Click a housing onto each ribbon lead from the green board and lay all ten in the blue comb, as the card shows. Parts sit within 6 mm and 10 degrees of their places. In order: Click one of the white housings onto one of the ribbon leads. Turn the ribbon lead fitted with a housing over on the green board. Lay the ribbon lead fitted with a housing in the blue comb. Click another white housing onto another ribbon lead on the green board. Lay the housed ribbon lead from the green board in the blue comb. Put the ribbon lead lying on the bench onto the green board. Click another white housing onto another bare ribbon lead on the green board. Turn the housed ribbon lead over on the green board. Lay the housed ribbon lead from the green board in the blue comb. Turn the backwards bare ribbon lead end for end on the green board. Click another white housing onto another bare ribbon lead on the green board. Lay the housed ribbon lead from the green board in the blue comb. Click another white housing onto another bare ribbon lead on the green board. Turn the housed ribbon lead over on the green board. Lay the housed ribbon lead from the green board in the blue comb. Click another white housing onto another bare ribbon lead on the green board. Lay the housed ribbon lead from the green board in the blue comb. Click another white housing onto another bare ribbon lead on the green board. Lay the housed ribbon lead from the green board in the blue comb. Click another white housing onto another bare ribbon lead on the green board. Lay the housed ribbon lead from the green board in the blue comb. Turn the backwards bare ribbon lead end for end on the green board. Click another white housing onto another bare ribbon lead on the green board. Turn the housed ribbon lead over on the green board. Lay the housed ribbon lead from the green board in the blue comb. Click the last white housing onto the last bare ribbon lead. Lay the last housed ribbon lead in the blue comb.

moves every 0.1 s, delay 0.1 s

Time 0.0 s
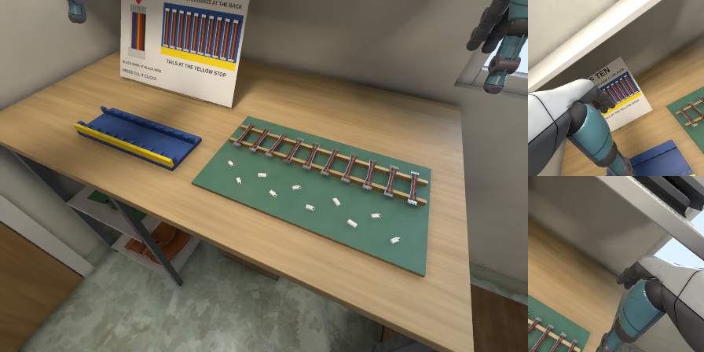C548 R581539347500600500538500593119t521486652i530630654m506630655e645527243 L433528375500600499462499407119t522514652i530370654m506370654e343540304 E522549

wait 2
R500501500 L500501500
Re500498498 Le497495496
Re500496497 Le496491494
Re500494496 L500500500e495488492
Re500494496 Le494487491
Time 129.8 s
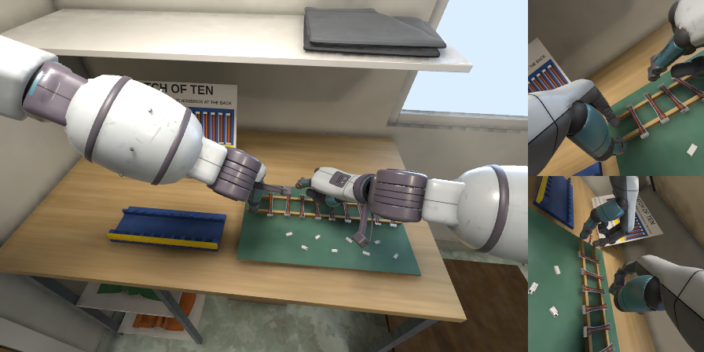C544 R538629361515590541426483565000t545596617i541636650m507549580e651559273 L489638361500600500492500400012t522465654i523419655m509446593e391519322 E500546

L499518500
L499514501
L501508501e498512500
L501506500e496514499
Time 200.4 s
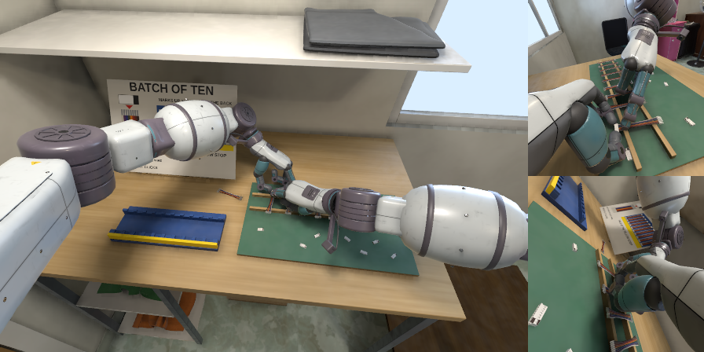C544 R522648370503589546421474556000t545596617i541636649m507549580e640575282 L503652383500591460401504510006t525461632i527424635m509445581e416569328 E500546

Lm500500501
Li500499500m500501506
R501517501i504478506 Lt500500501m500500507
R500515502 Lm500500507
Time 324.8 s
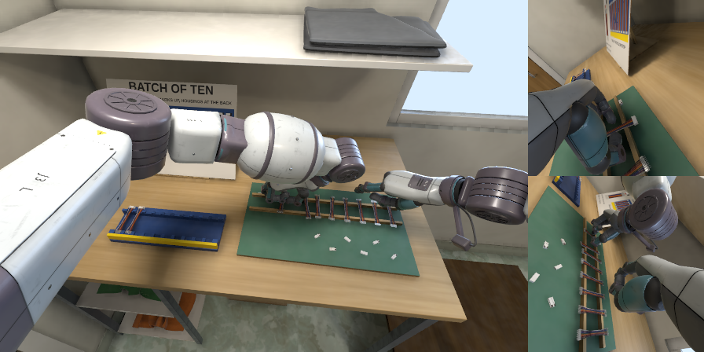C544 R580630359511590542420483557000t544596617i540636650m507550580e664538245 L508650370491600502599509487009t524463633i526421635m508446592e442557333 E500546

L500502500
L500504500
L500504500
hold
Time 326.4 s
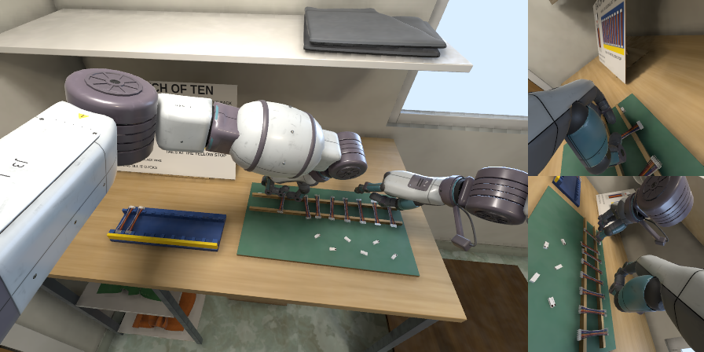C544 R580630359511590542420483557000t544596617i540636650m507550580e664538244 L508643370491600503596509474009t524463633i526421635m508446592e439550334 E500546

L499499500499505495500
L498498501497511492500
L497497503495520490500
L498496504495529490500e461484497
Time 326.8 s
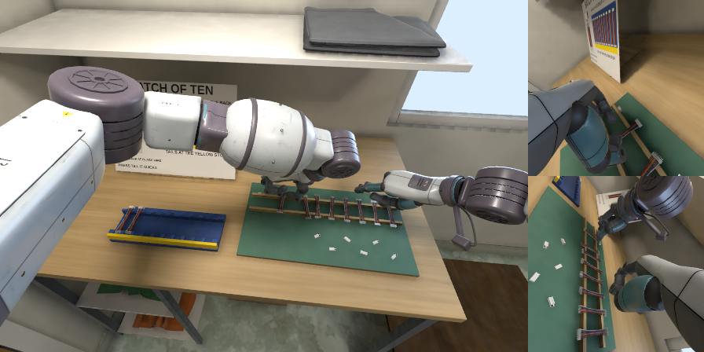C544 R580630359510590542420483557000t544596617i540636650m507550580e664538245 L508643370501600500591499459009t524463633i526421635m508446592e430549334 E500546

L498496506494534490500e460482496
L499498506493537491500e460485494
L499499507493537493500e463489493
L499499507493537494500e468491493
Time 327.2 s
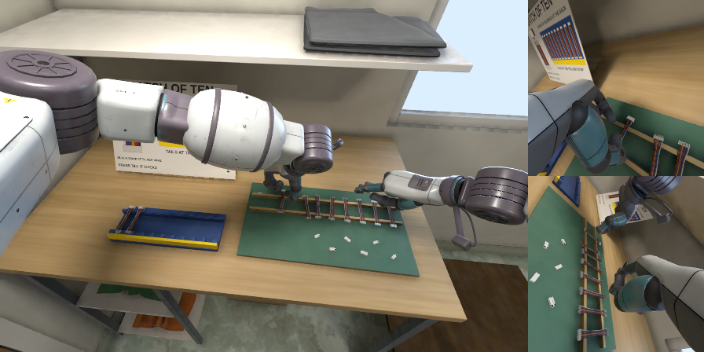C544 R580630359511590542420483557000t544596617i540636650m507550580e664538245 L508641372509599487560485421009t524463633i526421635m508446592e416542332 E500546

L500500508494537496500e473493493
L501501508494538497500e478495494
L502501507495538498500e482495495
L502502506496537498500e486497496
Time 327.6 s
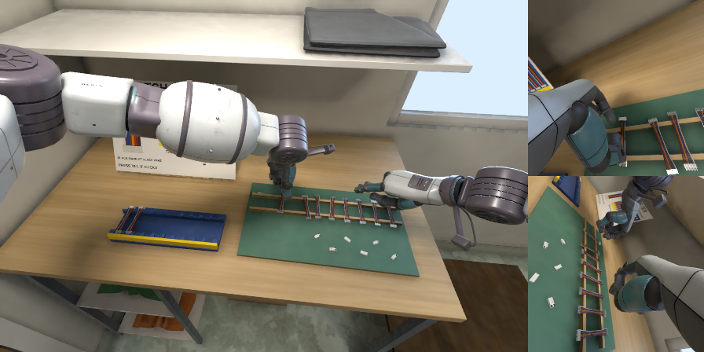C544 R580630359511590542420483557000t544596617i540636650m507550580e664538245 L509642375502597475511475404009t524463633i526421635m508446592e407540330 E500546

L501501506498537499500e488497496
L501502506499537499500e491498497
L502503505501537499500e492500497
L501503505502537498500e492501497
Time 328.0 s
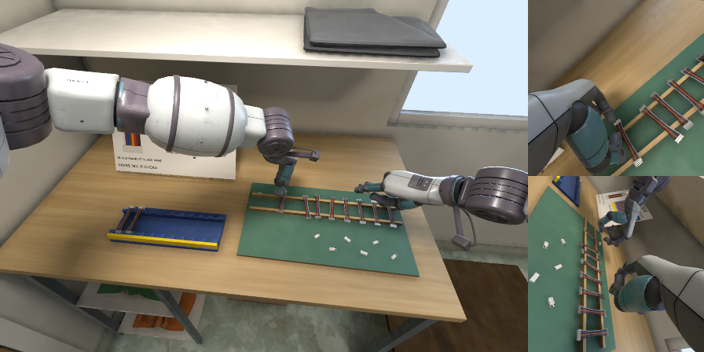C544 R580630359511590542420483557000t544596617i540636650m507550580e664538245 L509643377489596476461474412009t524463633i526421635m508446592e404539329 E500546

L501502504503537497500e491503497
L500504504503537496500e491506497
L500504503503536495500
L500502503503534494500
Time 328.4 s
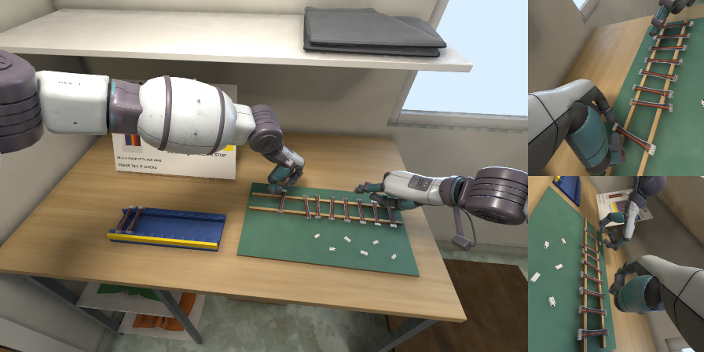C544 R580630359511590542420483557000t544596617i540636650m507550580e664538245 L509643379484598488421480442009t524463633i526421635m508446592e401540327 E500546

L499504502503533493500
L499504503502532492500
L499504503502531492500e491544491
L499504503501531491500e494558487
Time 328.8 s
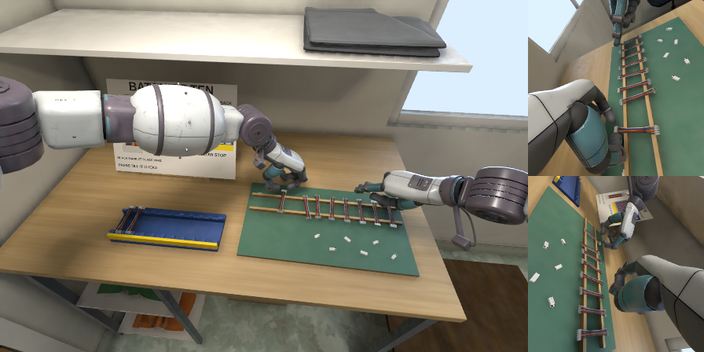C544 R580630359511590542420483557000t544596617i540636650m507550580e664538245 L509645380491600499402491483009t524463633i526421635m508446592e397552325 E500546

L497505502500529489500e499555488
L497504501499522488500e501540490
L498503501499514490500
hold
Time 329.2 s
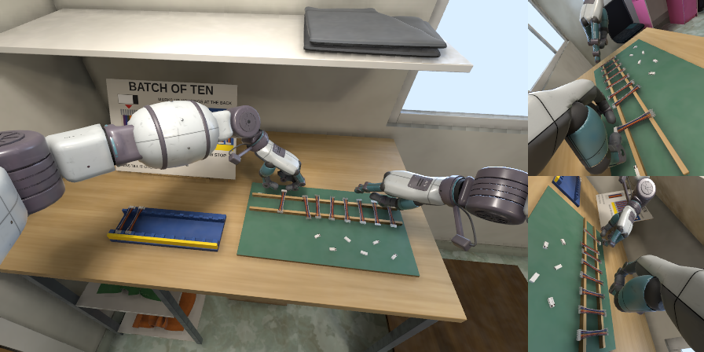C544 R580630359511590542420483557000t544596617i540636650m507550580e664538245 L509646381506600500401506515009t524463633i526421635m508446592e396570320 E500546

L500500500499502498500
L501500499
hold
L501501501497500501500
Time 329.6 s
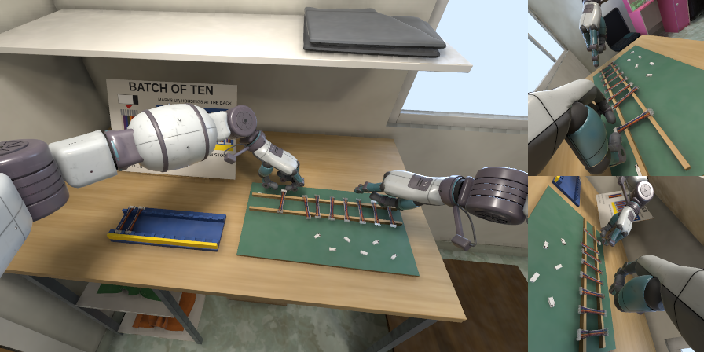C544 R580630359511590542420483557000t544596617i540636650m507550580e664538245 L509646381508600499402508517009t524463633i526421635m508446592e396571320 E500546

L502503502492499503500
L504504504487499504500
L506505505485499504500
L506505505485500504500
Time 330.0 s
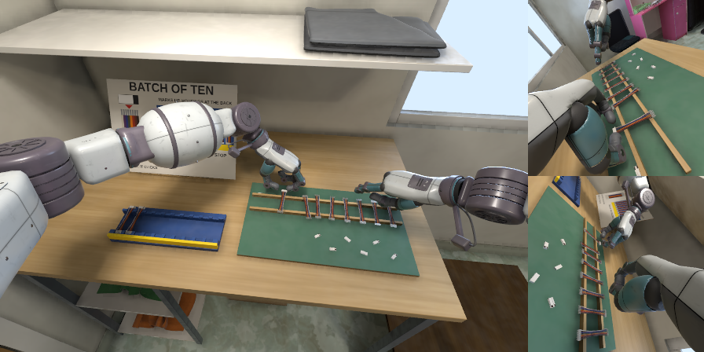C544 R580630359511590542420483557000t544596617i540636650m507550580e664538245 L510648381504599484401506515009t524463633i526421635m508446592e405572323 E500546

L505505504485500504500
L505505503487499503500
L504508502493499502500e521501505
L502509501e510501503
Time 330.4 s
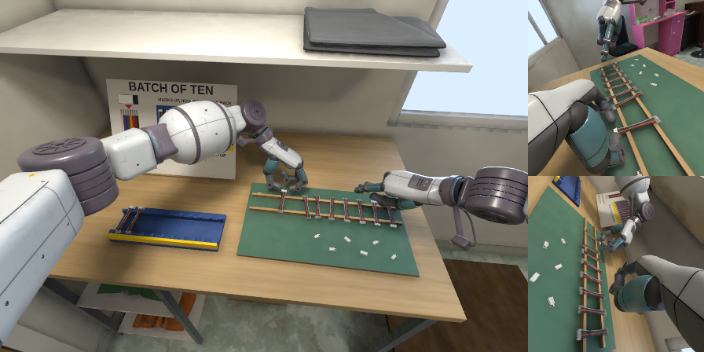C544 R580630359511590542420483557000t544596617i540636650m507550580e664538245 L512650382500594467401505513009t524463633i526421635m508446592e416574325 E500546

L500506501500500501500
hold
L500500500
hold
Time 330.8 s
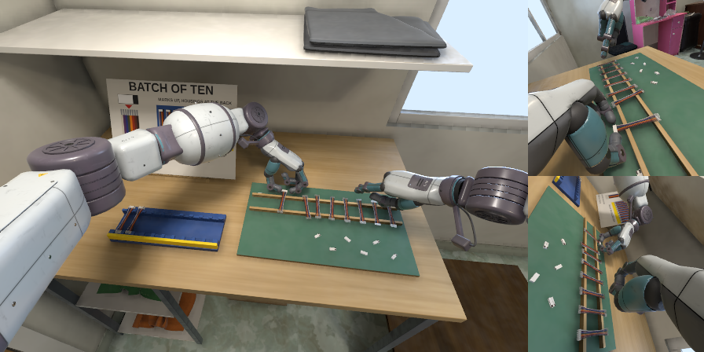C544 R580630359511590542420483557000t544596617i540636650m507550580e664538245 L512652382499594467401504513009t524463633i526421635m508446592e418574326 E500546

hold
L500500500501501499500t500497501i500502501
Lt500495501i501504501
Li501505500
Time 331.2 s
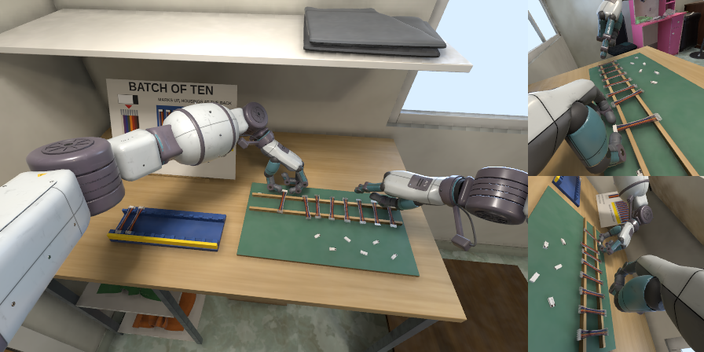C544 R580630359511590542420483557000t544596617i540636650m507550580e664538245 L512652382500595467401505514006t524460634i526422636m508446592e417574326 E500546

Lt500497500i501505500
Lt500501499i500501499
Lt500499498i500503498m500500499
Lt500498498i500503498m501500496
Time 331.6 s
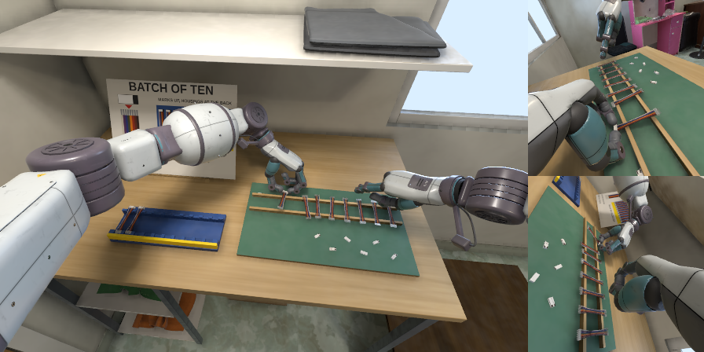C544 R580630359511590542420483557000t544596617i540636650m507550580e664538245 L512652382500595467401505514003t524459633i527426635m508446592e417574326 E500546

Lt500498499
Li500502500m500500496
Lt500499500m500500496
hold
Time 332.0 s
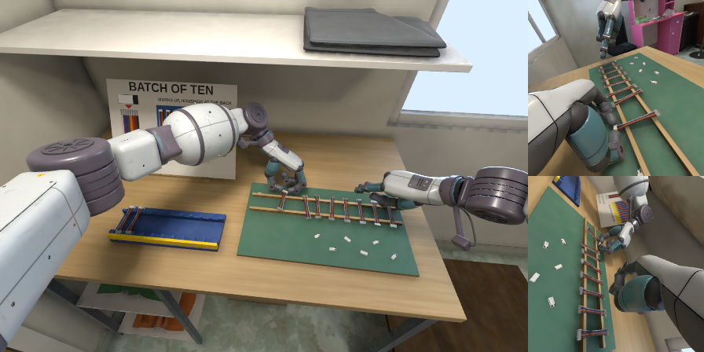C544 R580630359511590542420483557000t544596617i540636650m507550580e664538245 L512652382500595467401505514002t524458632i527426635m509446587e417574326 E500546

Lt500498500i500503499m500499497
L500499500
L500496500
L500492500
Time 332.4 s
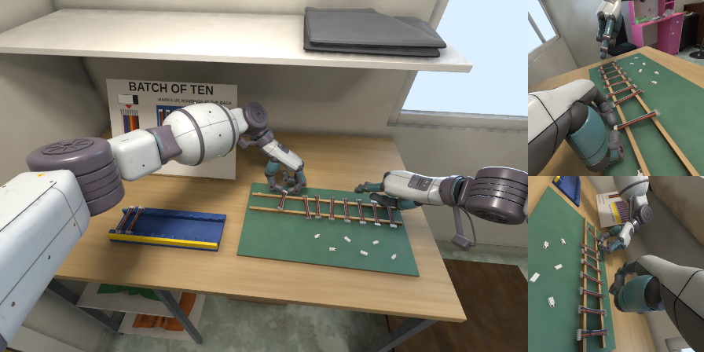C544 R580630359511590542420483557000t544596617i540636650m507550580e664538245 L512651382500595467401505514002t524458633i527427636m509445584e417574326 E500546

L500485500
L500479500
L500474500
L500476500e493486502
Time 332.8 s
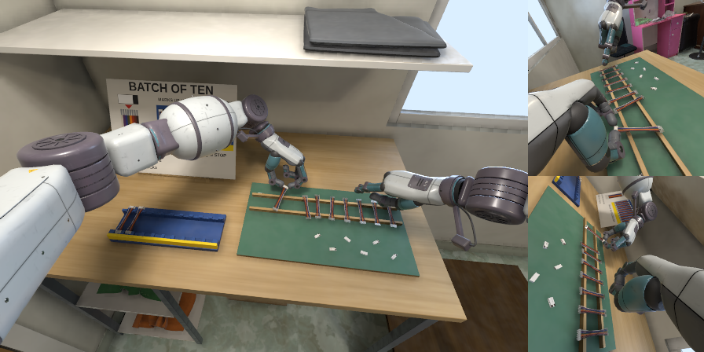C544 R580630359511590542420483557000t544596617i540636650m507550580e664538245 L512643382500595468401505514002t524458633i527427636m509445584e415571326 E500546

L500484500
hold
hold
L500500500
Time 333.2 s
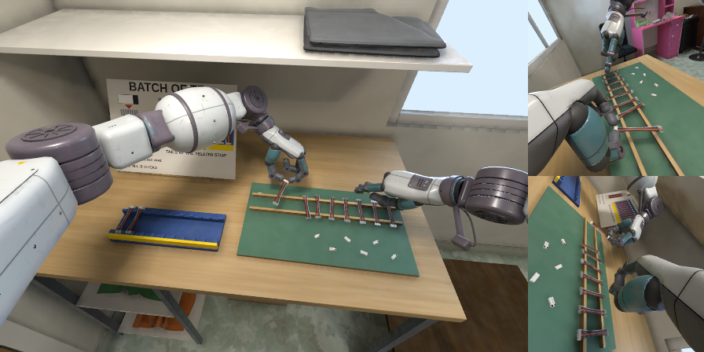C544 R580630359511590542420483557000t544596617i540636650m507550580e664538245 L512639382500595468401505514002t524458633i527427636m509445584e414568327 E500546

hold
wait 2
Rt500498503i499500500
Rt498481518i494499501m500501502
Rt491443537i489496502m501502506
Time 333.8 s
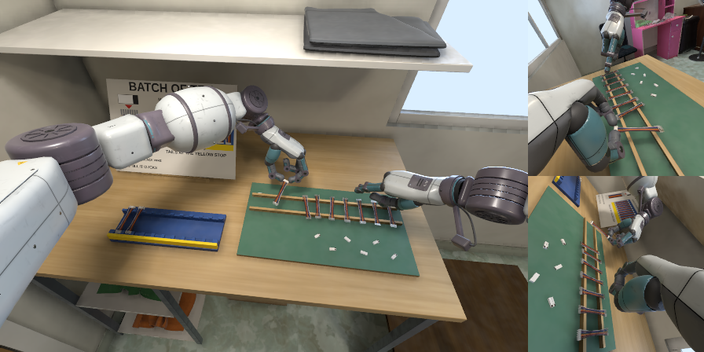C544 R580630359511590542420483557000t544595619i539636650m507550580e664538245 L512639382500595467401505514002t524458633i527427636m509445584e414568327 E500546

Rt485411533i488494503m501502509
Rt484419517i488495502m501501507
Rt485442499m500502506
Rm500503504
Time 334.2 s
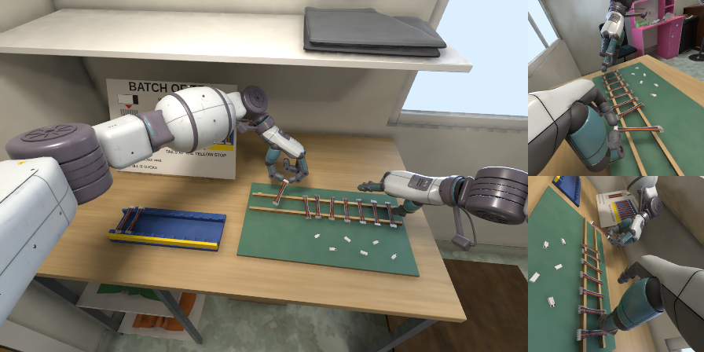C544 R580630359511590542420483557066t529505656i524631652m508552589e664538245 L512639382500595467401505514002t524458633i527427636m509445584e414568327 E500546

hold
hold
R494498498500498502500t499506501i499496501 L499498498499499496500
R487496496501496504500t499510501i499493502 L498497495498498491500
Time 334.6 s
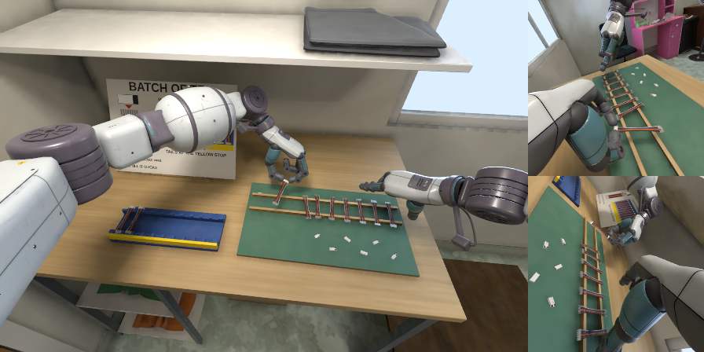C544 R580630359510590542420483557085t522487652i522630653m508554592e664538245 L512639382500595467401505514002t524458633i527427636m509445584e413569326 E500546

R476492493502493508500t500512501i500491502 L495495489497497483500i501504498
R466489491502490512500t500510500i500490501 L493492485496496476500i501504497m500500499e465532477
R459487490503488514500t500510500i500490500 L491491482495495471500t500497500i501505497m500500498e464540471
R457487490503487515500t500510500i500490500 L492491481494494469500m500500497e469545467
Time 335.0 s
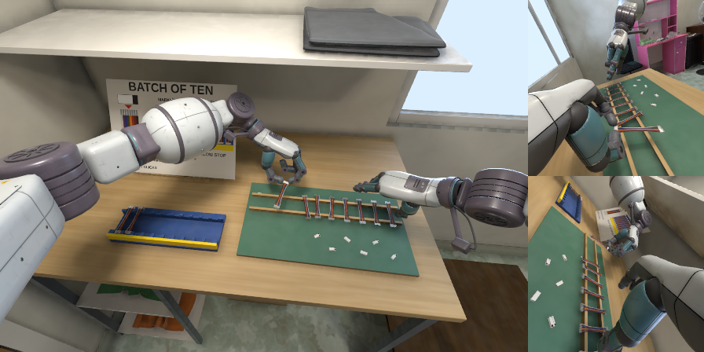C544 R568626356494589545417471547064t521501653i521617655m508554593e664536246 L511636377526590464405531508002t524458633i527427635m509445584e400580318 E500546

R458488490503487515500t500511500i500490500 L493492481493494468500t500496499i501505497m500500497e476548464
R458488491503487515500t500511500i500489500e490485528 L493492481493494468500t500495498i501506497m500499497
R456491489502486515500t500510500i500490500e491501525 L493493480494495469500
R455492489502486515500t500509500i500490500e492512523 L494494480494495469500t501495498
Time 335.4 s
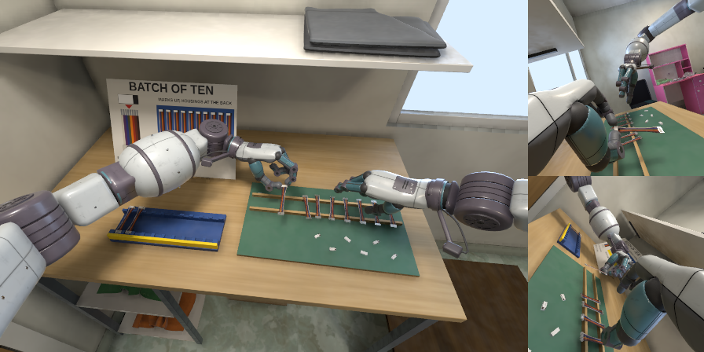C544 R550621352468583546418452530044t521514653i521604655m508554593e661532256 L510632369563567462427568497002t524458633i527427635m509444580e392599304 E500546

R456493490503486516500t500509500i500490500e491520523 L496494480494495469500m500500499e510557458
R455495491503486516500t500509500i501489500e489524526 L497495482494495471500e521561455
R456497493503487515500t500502499i500495499e486522530 L497497486495496478500e524550462
R459501494503488514500t501513497i502485497m500500497e483519534 L499501489495498485500e522536472
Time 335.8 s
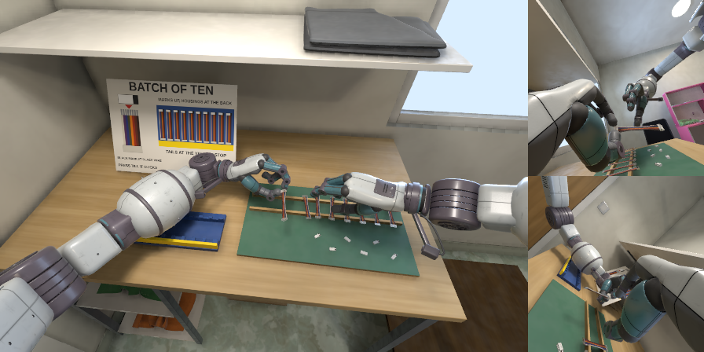C544 R530617348443572540425434512027t521525653i522591655m508554593e656540268 L508624364587535465459591489002t524458633i527427635m509444579e396617290 E500546

R506501503499502498500t500499500i500497500m500500501e503497494 L498499504500500499500
Rt500499501i500501501m500500501
Rt500509499i501491499m500500499
Rt502525494i504476493m500500496 L498499505499500499500
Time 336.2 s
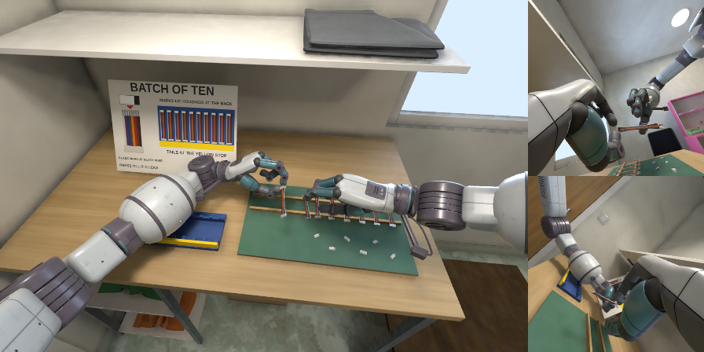C544 R529618348442571540426434511023t521527653i523587655m508554592e656540267 L508625364587535465459591489002t524458633i527427636m509444579e396618292 E500546

R499499505t503532490i505471490
Rt502522493i503482493m500500496 L500502503
Rt501510497i501493498m500500496 L502501501
Rt501508497i501494498m500500496 L501497499
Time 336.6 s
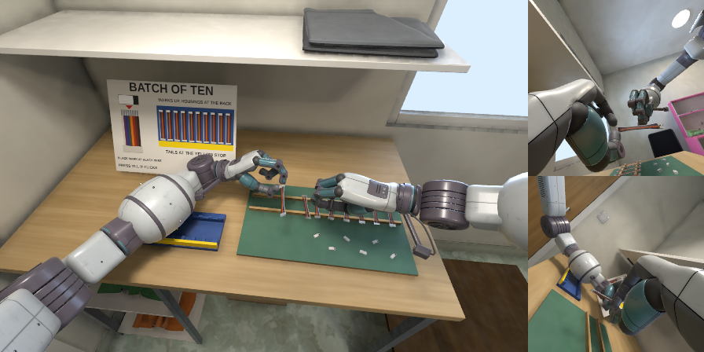C544 R529617348442571540426434511000t523550648i526565649m508554587e657539266 L508624364587534465460591489002t524458633i527427636m509444579e396617290 E500546

Rm500500496 L501494499
Rt501507496m500500496
Ri501494497m500500496
Rm500500497
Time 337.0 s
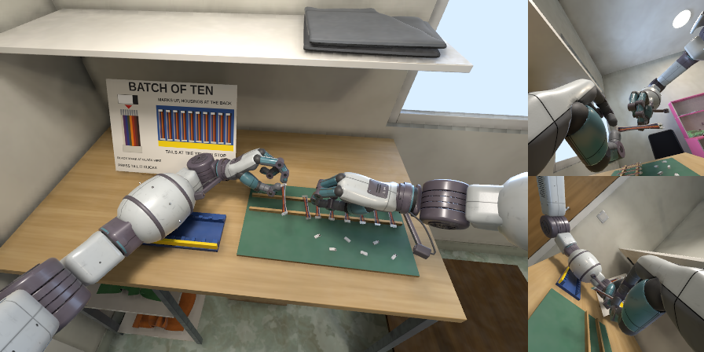C544 R529617348442571540426434512000t523551648i526566649m509554582e657539265 L509622363587534465460591489002t524458633i527427636m509444579e396617289 E500546

Rt501506497m500501497
Rt498481505i497519506m500500509 Li501504498
Rt498477505i496523506 L500500500t500498499i500503498m500500501
R500501500t499477505i497522505 Li500502499m500501502
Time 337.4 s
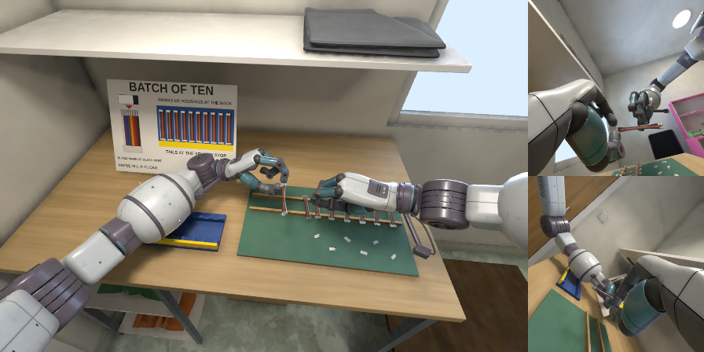C544 R529617348443572540426434512001t522543650i525575653m509554584e657539265 L509622363587534465460591489002t524457633i527427636m509444579e396617289 E500546

Rt500489502 L500500500t500499500m500501503
Ri499503500m500500503 Lm500501503
Lm500500503
Rt500501500m500500503
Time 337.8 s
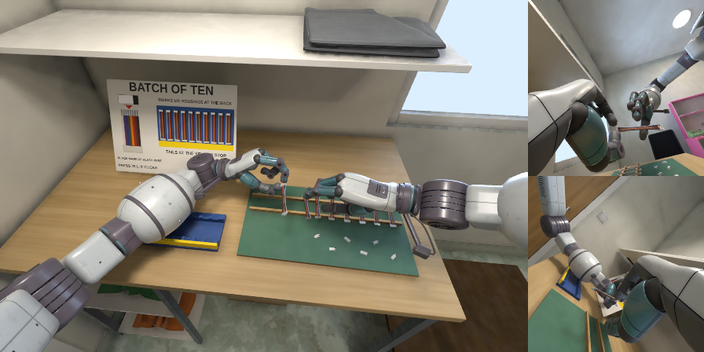C544 R529617348443572540426434512026t521526653i522590655m509554591e657539265 L509622363587534465460591489002t524458633i527427636m509445582e396617290 E500546

Ri500499500
Le497496502
Le492490506
L500500500e489485509
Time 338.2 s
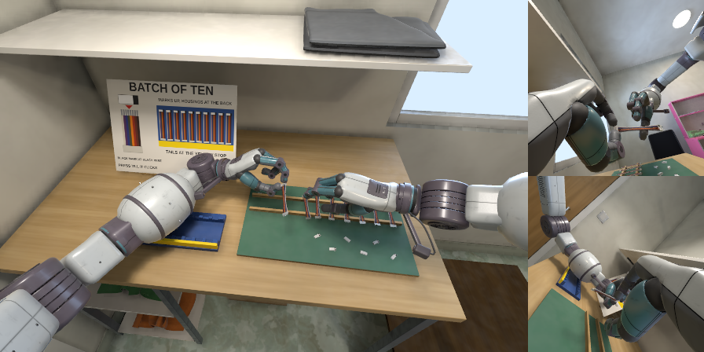C544 R529617348443572540426434512024t521527653i522589655m509554593e657539265 L509622363587534465460591489002t524458633i527427636m509445583e394615291 E500546

Le489483510
Rt500501500 Le491485509
hold
hold
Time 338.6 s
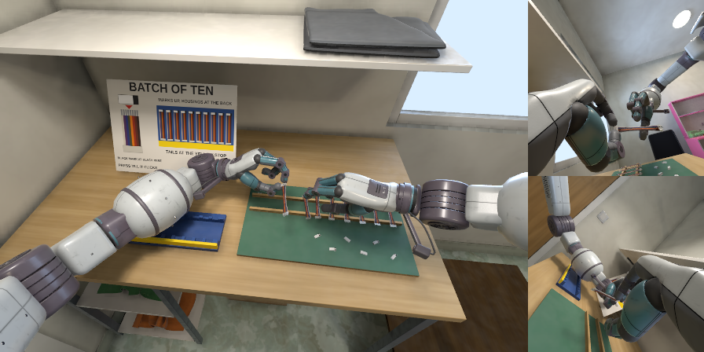C544 R529617348443572540426434512024t521527653i522589655m509554593e657539265 L509622363587534465460591489002t524458633i527427636m509445583e391610294 E500546

hold
R499495500501499501500 L500496500
R497489499501497502500 L500491499500501499500e501504497
R493479498502495504500e500496500 L499483497501501498500e503507495
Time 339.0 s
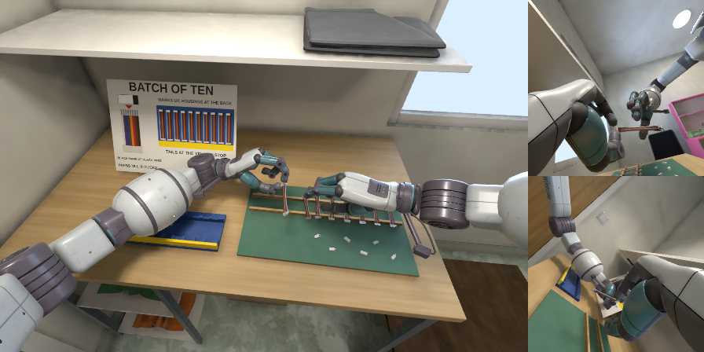C544 R529615348441570539427433510024t522528653i522589655m509554593e657538265 L509620363587534465460591489002t524458633i527427636m509445583e391610293 E500546

R489473497502493505500e499497502 L499479494501502497500e504510493
R483473497502493506500e496498508 L499480495e503508493
R478480498502493506500 L499489495500501498500e503508494
R480492500502494505500 L499494498i501503498e502505496
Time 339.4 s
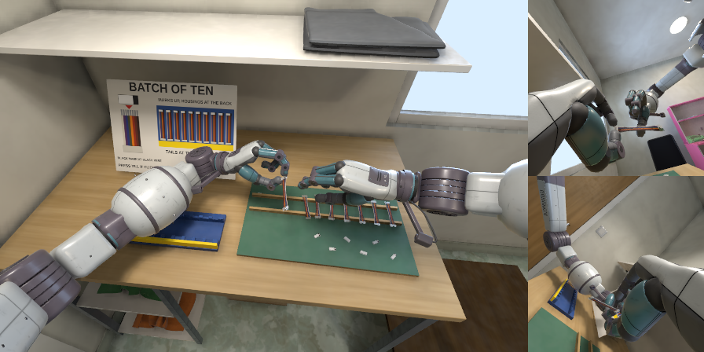C544 R522605346432564535431427501024t522528653i522589655m509554593e655537269 L509613361588531463463592491002t524458633i527427636m509445583e392614291 E500546

R487502502501496504500
R494505501
hold
R500500499501500500500
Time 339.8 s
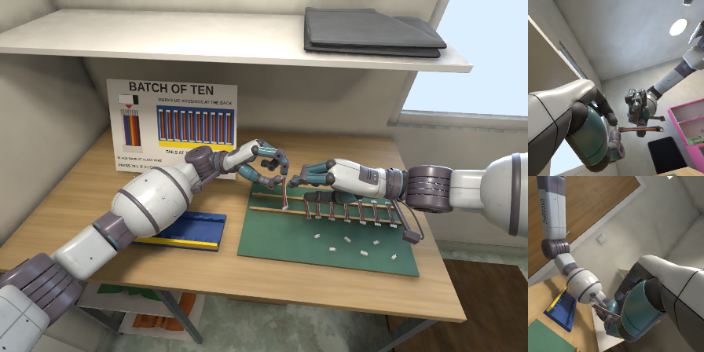C544 R518605346429562533434425498024t522528653i522589655m509554593e653539272 L509612361588531463464593491002t524458633i527427636m509445583e392614290 E500546

hold
R500500500
R500500501 L500501500
hold
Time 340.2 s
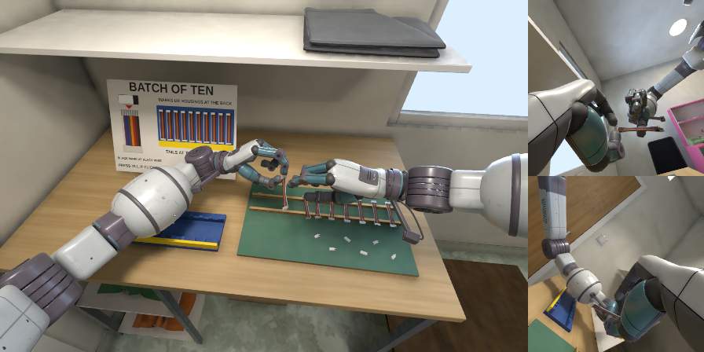C544 R518605347429562534434425497024t522528653i522589655m509554593e654539272 L509612361588531463464593491002t524458633i527427636m509445583e392614290 E500546

hold
R501500501
hold
hold
hold
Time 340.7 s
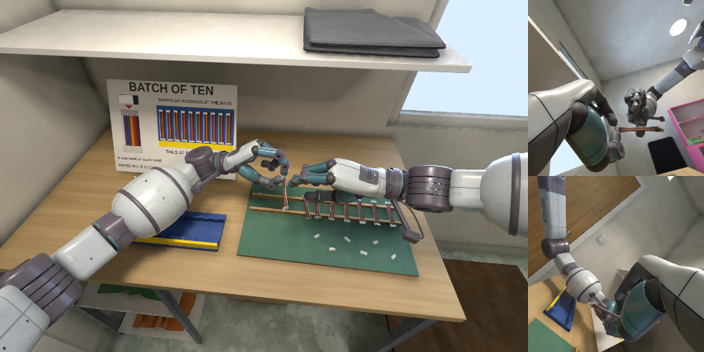C544 R518605347429562534434425497024t522528653i522589655m509554593e653539272 L509612361588531463464593491002t524458633i527427636m509445583e392614290 E500546

R491504501501500498500t500502500i500497500
R483508502501500497500t500504500i500495500
R480510504 L500501501
R485511506501500499500t500503500i501495500
